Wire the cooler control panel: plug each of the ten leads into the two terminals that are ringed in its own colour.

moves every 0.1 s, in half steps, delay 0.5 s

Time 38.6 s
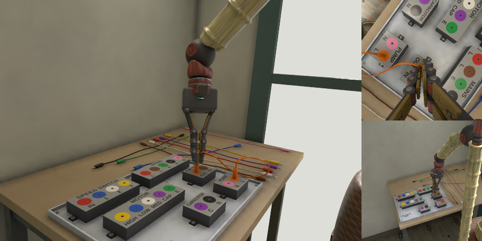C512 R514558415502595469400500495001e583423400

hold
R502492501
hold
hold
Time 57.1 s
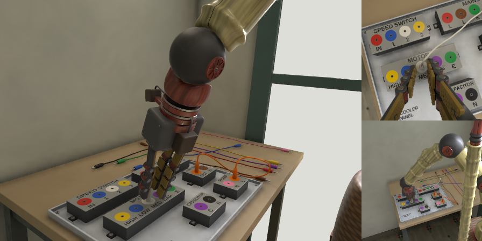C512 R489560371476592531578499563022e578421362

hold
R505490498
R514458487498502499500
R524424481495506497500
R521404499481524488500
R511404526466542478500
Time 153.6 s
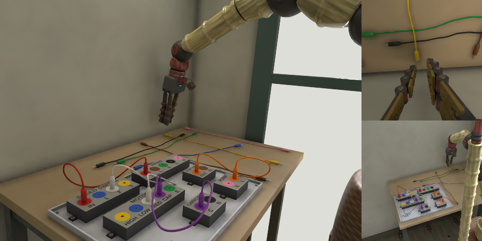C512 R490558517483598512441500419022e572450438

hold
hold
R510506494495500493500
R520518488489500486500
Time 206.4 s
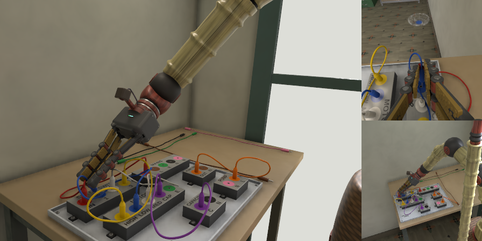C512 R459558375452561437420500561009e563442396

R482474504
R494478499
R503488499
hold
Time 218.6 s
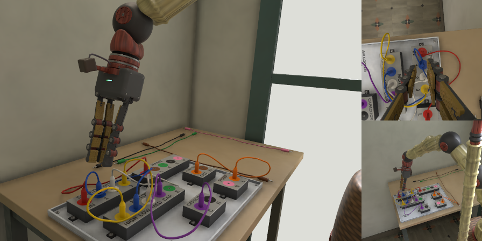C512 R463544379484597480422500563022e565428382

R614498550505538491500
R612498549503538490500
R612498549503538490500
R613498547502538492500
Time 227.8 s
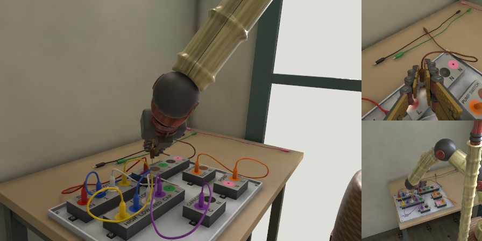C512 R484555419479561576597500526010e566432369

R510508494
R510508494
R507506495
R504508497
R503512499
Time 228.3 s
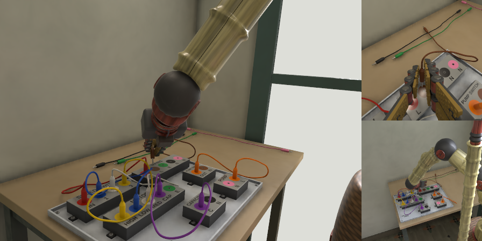C512 R484555419479562576597500526010e566432369

hold
R503500499
hold
hold
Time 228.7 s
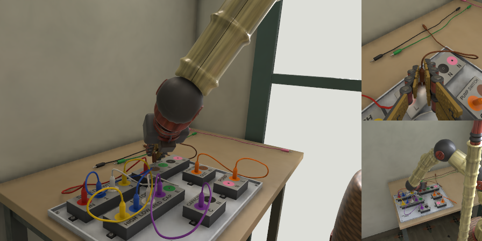C512 R486558417479562576597500526010e566433368

R505498496496500498500
R505498491492500498500
R506496489486500497500
R506496488479500493500
R506496488472500492500
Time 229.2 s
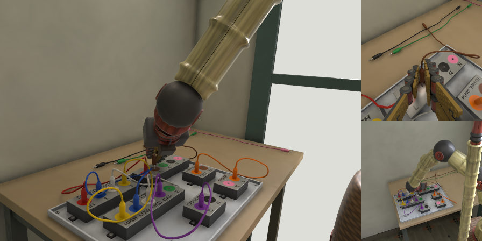C512 R486559418479561576597500526010e564434368

R508498488470500493500
R506500492470500493500
R506502492471500491500
R505502494469500491500
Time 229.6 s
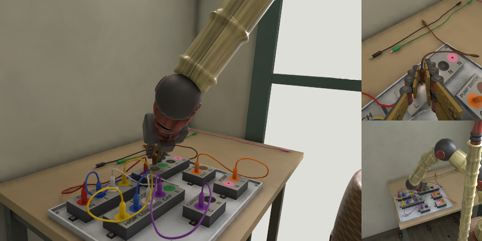C512 R486559417481567572597500526010e566432369

R505502494470500493500
R505500496481500497500
hold
R504498497
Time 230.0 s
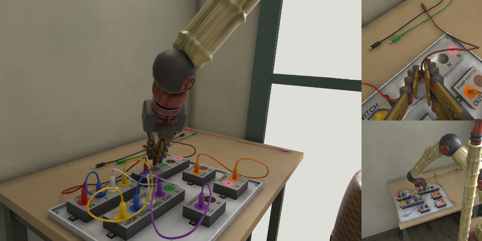C512 R486558415485581556597500526010e569427373

hold
R504498500498500499500
hold
hold
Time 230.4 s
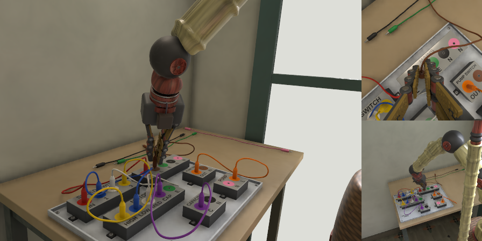C512 R486559414488590543597500526010e571424378

R502498501496500498500
R499500502493500496500
R499504502
R502510501
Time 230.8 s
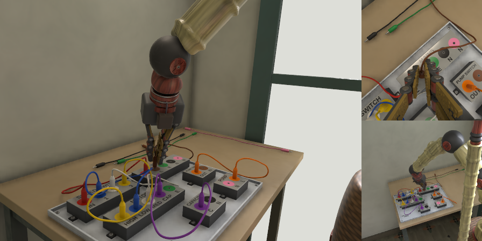C512 R486559414489590542597500526010e571424378

R504514500
R504516502
hold
R504510502
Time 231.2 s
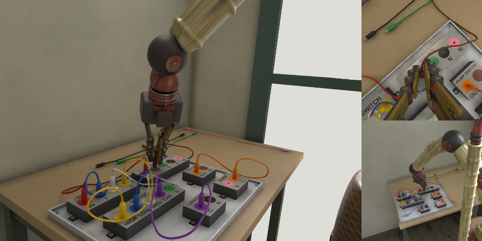C512 R486559415491591539597499526010e570424379

hold
hold
R504510502
R505512503
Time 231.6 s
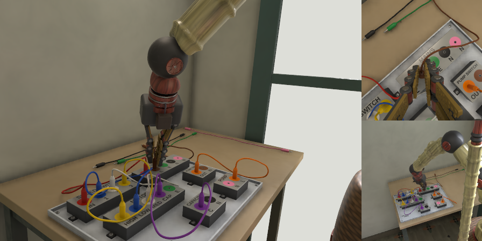C512 R486560415490591540597499526010e569425379

hold
R504512502
R502504501
R501496498
R501494498
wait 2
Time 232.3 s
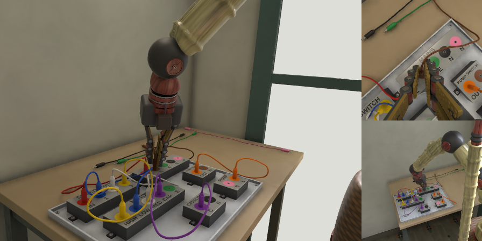C512 R486560415490591539597500526010e569425379

R503494499500500500512
hold
hold
hold
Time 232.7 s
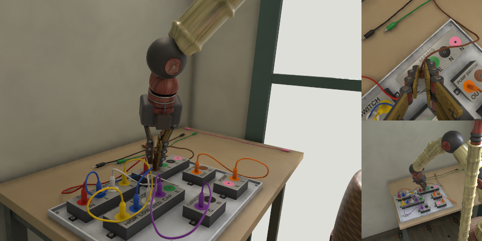C512 R486560415491591540597499526010e569425379

hold
R502496501
hold
hold
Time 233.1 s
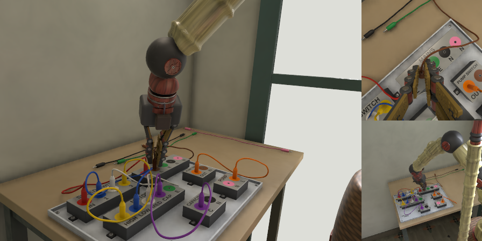C512 R486560415491591540597498526010e569425379

R505496496
R506494488
R506494488
hold
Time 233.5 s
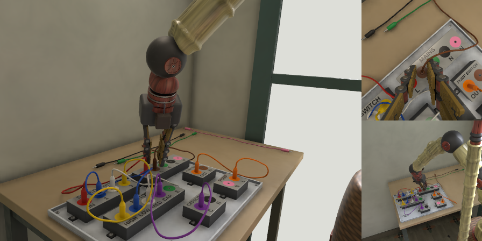C512 R486560414491591540597499526022e569425379

R504496497
R503496499
hold
hold
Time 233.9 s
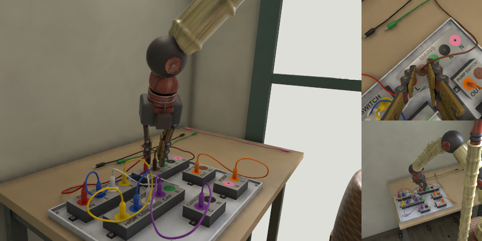C512 R486560413491591540597499526022e570425378

R502492501489500499500
R502486501478500495500
R501482503470500493500
R501484503468500492500
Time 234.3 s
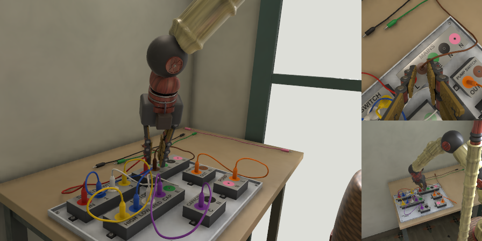C512 R486560412491591540597499526022e570425378

R499484502468500492500
R500484500468500492500
R502486496470500493500
R503486490471500494500
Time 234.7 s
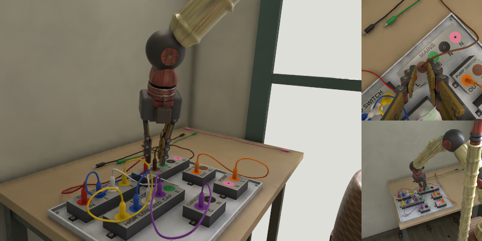C512 R486558412493595530597499526022e571424380

R507490483476500494500
R508496475478500495500
R509498469478500495500
R512498468479500493500
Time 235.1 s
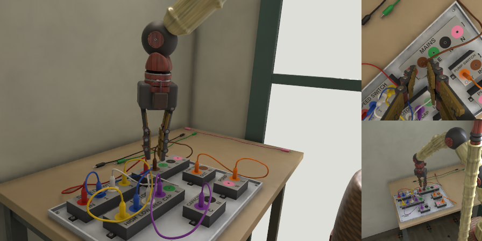C512 R486555413499600506597500526022e570424387

R512498472480500494500
R510498476484500496500
R506498488490500497500
hold
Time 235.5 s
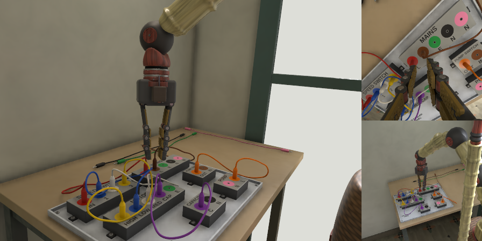C512 R487555408503599488597500526022e569426392

R503496499
R503496499
R502490501
R500458509
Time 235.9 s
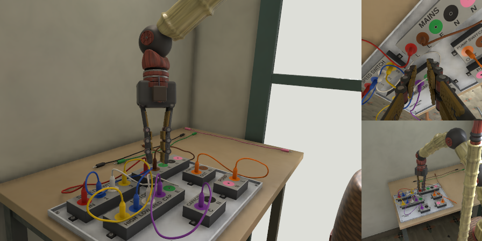C512 R488555402507597476597500526022e567428394

R500424518499506502500
R497410537499530502500
R495418554500554500500
R489444573499568497500
R485472585497574496500
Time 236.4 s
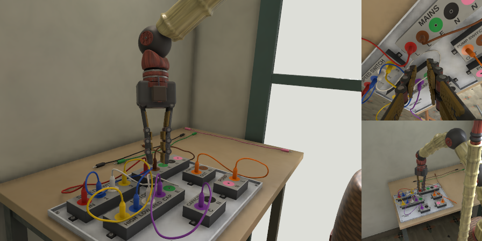C512 R488554402507596475597500526022e567428394

R482490592498576499500
R482494592500578500500
R484496591500578500500
R483496593499578502500
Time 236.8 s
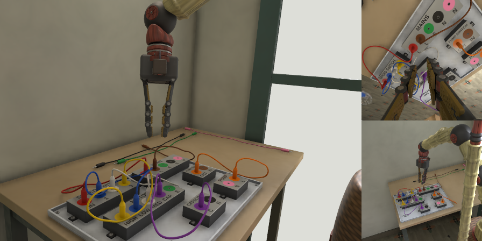C512 R487538410501597474600501505022e574422396

R481496594501578503500
R479496593502578501500
R478498590502578501500
R476500589502578501500
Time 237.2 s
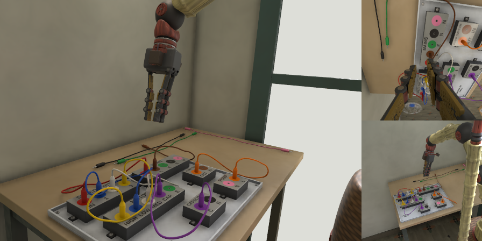C512 R483534429487596475586498449022e577422403

R476504589501578503500
R475512591501578503500
R474530590502578501500
R474550585502576501500
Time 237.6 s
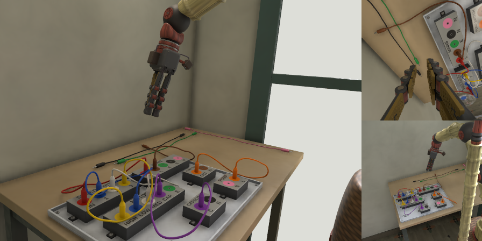C512 R478534450475596486543498410022e577424409

R477568569504564502500
R483576554504548502500
R490568533504532502500
R494550520504520502500
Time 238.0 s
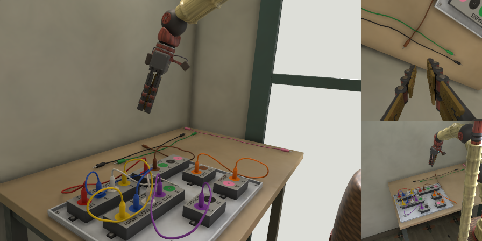C512 R473536470471596502485497401022e574429415

R499524506502510501500
R503506499
hold
hold
